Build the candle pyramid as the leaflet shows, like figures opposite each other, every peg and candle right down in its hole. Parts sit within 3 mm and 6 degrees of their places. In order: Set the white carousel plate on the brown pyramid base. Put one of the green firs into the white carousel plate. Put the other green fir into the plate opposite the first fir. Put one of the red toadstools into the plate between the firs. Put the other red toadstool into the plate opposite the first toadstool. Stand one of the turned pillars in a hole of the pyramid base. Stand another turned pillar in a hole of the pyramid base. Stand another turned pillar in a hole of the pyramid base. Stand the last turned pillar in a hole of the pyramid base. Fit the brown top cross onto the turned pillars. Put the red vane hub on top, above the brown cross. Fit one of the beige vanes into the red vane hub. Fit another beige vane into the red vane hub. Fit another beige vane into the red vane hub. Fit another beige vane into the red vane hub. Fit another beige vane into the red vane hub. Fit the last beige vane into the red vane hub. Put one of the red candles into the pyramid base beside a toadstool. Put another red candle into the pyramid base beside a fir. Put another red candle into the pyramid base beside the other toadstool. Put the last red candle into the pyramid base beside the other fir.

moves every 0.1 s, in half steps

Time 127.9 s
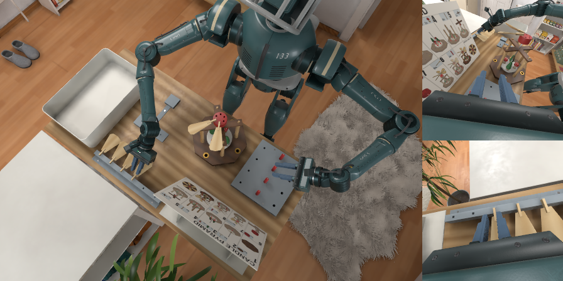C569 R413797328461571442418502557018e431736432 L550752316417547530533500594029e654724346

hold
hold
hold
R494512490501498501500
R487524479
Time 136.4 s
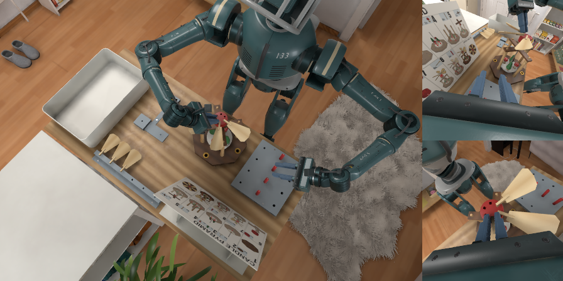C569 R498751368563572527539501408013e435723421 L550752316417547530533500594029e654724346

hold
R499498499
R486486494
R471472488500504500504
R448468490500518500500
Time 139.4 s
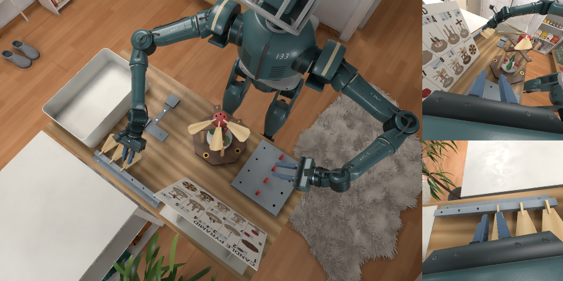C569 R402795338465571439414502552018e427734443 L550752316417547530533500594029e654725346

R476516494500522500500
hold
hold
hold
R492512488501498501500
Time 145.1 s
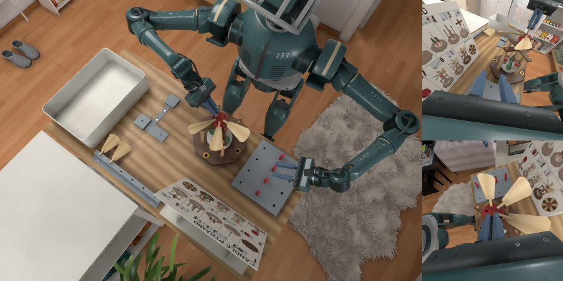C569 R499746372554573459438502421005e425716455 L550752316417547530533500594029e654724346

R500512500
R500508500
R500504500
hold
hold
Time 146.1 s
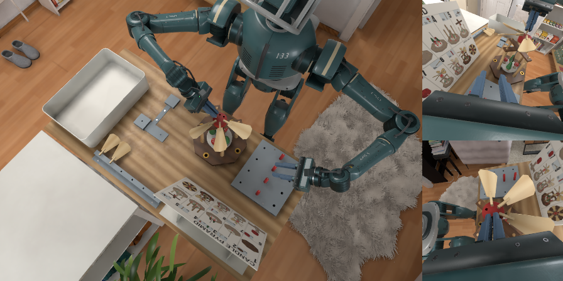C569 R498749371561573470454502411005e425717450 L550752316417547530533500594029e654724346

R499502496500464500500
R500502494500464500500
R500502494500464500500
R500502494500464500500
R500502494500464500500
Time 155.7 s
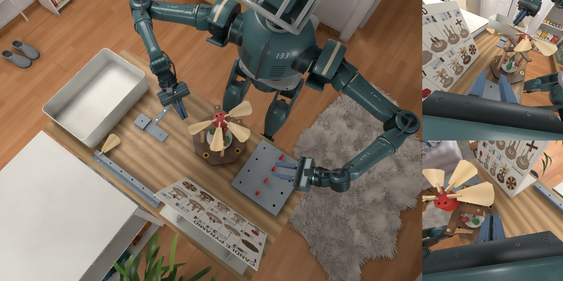C569 R468754371534574442413501450005e426719473 L550752316417547530533500594029e654724346

R610450507501458499500e494476442
R609452502500460497500e499470429
R599460500500464497500
R572482500500474500500
R543504500500484500500
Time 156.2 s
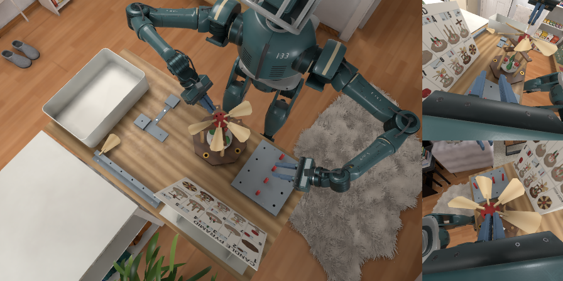C569 R497743372553574459437502422005e425713456 L550752316417547530533500594029e654724346

R518510500
hold
hold
R500508500
R500514497500502500500
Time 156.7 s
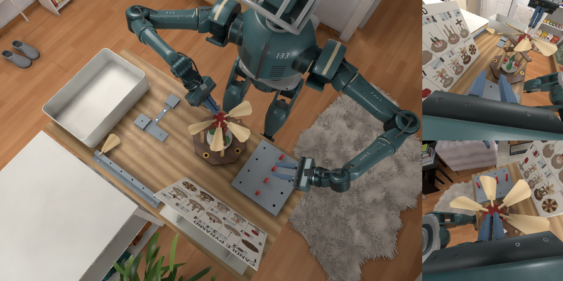C569 R499745372555574460439502420005e425713455 L550752316417547530533500594029e654724346

R500516497
R500512500
R500512500
R500512500
R500508500
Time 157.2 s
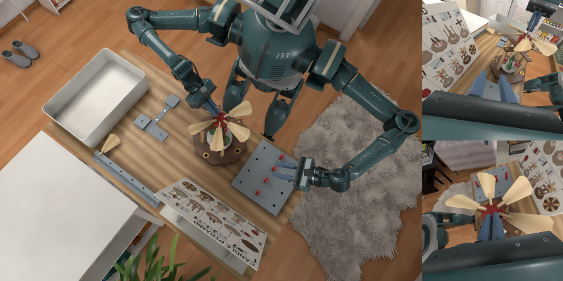C569 R499748372554574460439502421005e425715454 L550752316417547530533500594029e654724346

hold
hold
R499502499500488500500
R499502496500474500500
R499502496500468500500
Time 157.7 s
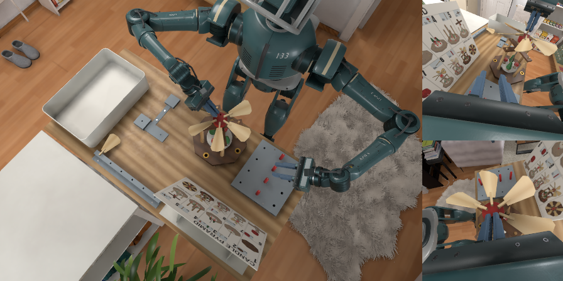C569 R499748371559574466449502414005e425716453 L550752316417547530533500594029e654724346

R499502496500466500500
R499502496500464500500
R498502494500464500500
R500502494500464500500e507506462
R500502494499464499500
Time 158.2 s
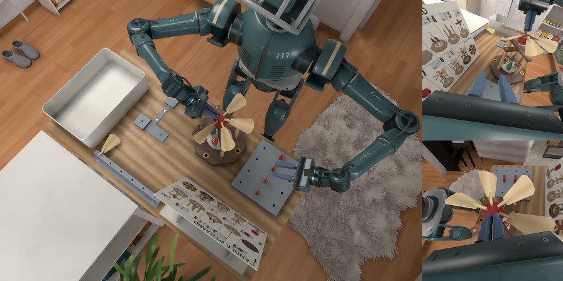C569 R499749370567573487479502402005e426719444 L550752316417547530533500594029e654724346

R500502494500464500500
R500502494500464500500
R502502496500464500500
R502502496500464500500
R503502495500464500500e518494454
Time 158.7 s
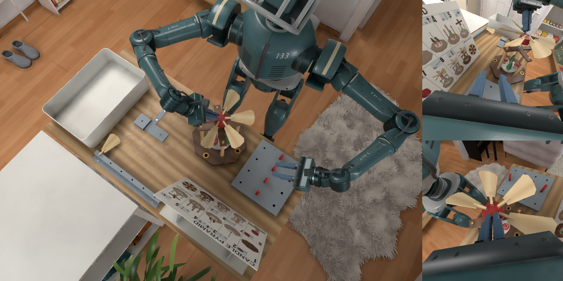C569 R499749369568573508509502400005e430720432 L550752316417547530533500594029e654724346

R503502495500464500500
R503500495500466500500
R502502496500468500500
R501510499500478500500
R501518499500490500500
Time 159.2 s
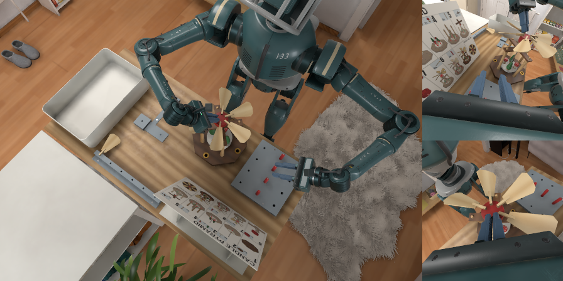C569 R499750368564572527538502407005e435720422 L550752316417547530533500594029e654724346

R500514500
R500508500499500501500
hold
hold
R500508500
R500508500501500501510
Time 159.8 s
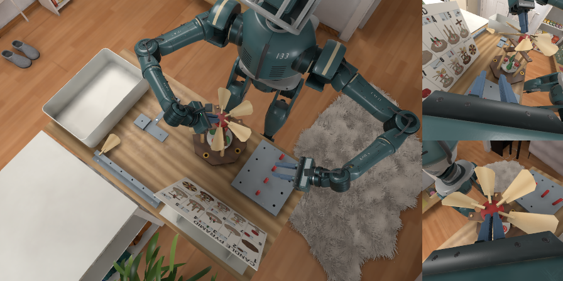C569 R499751368564572527538501408005e435721421 L550752316417547530533500594029e654724346

R500508500501500501509
hold
hold
R493496498
R479480492
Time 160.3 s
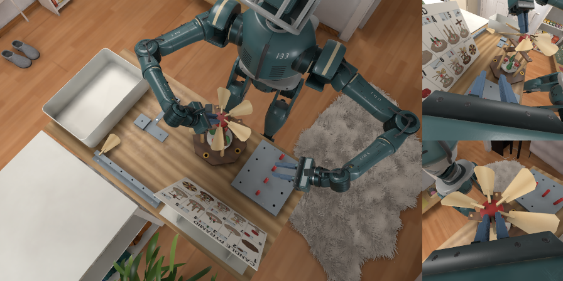C569 R499751368563572528539502408014e435721421 L550752316417547530533500594029e654725346

R460470485499508501504
R440472484499522501500
R423486485500536500500
R414502485499548499500
R414516488499554501500
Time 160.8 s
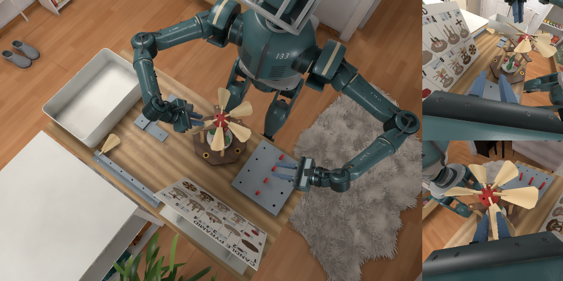C569 R483747364568573512516501401018e431719430 L550751316417547530533500594029e654724346

R413522489499558501500e473506575
R413526489499558501500e477506574
R413530489499556501500e483506568 Le500500500
R413536489500556500500
R413540489500556500500
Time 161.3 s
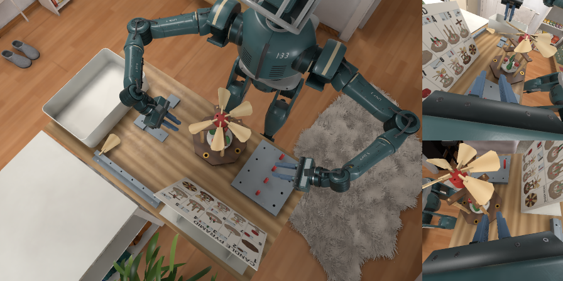C569 R462753361565573480470500405018e425722448 L550752316417547530533500594029e654724346

R414540488499556501500
R416542489499558501500
R416544489499558501500
R414546491499556501500
R413546492499556501500
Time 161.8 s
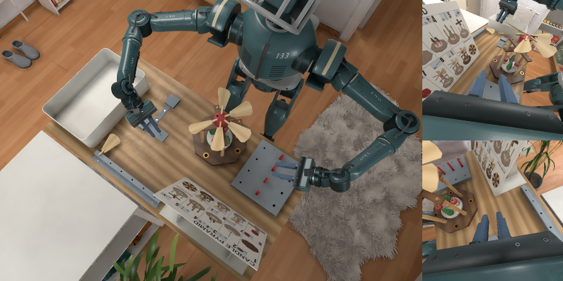C569 R438765358544573447423500436018e425725461 L550752316417547530533500594029e654724346

R411544493499558501500
R412544495499556501500
R412544495497556500500
R412544495499556501500e500496506
R411544496499558501500
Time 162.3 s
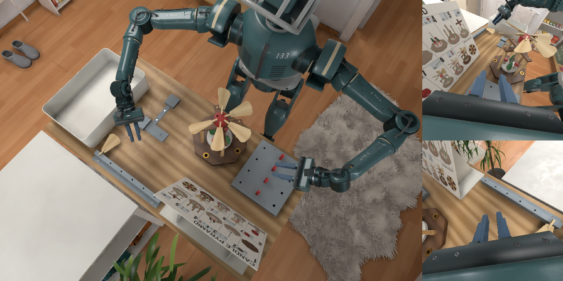C569 R415777356512572432402499483018e425726465 L550752316417547530533500594029e654724346

R411540496499556501500
R411544499500556500500
R412544500499556501500
R414544499499558501500
R415542501499558501500
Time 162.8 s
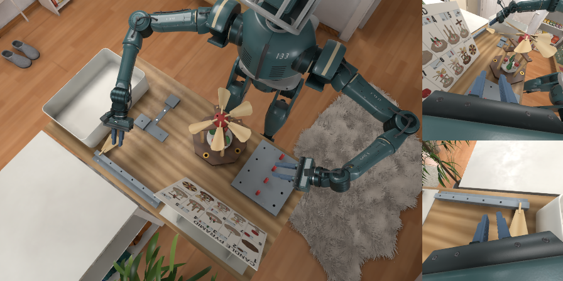C569 R391789355476572435406499533018e425727460 L550751316417547530533500594029e654725346

R415542501499556501500
R425538503500550500500
R442530501500540500500
R462518502500526500500
hold
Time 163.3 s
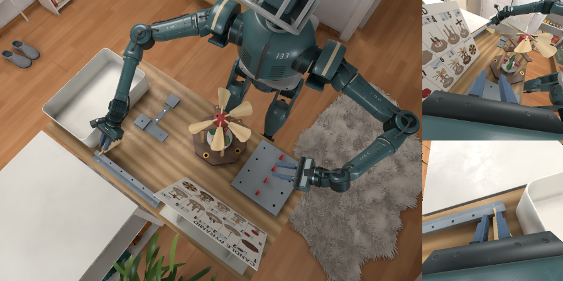C569 R375797355454572447425500566018e426732450 L550752316417547530533500594029e654725346

hold
hold
hold
R491512490
R483524481
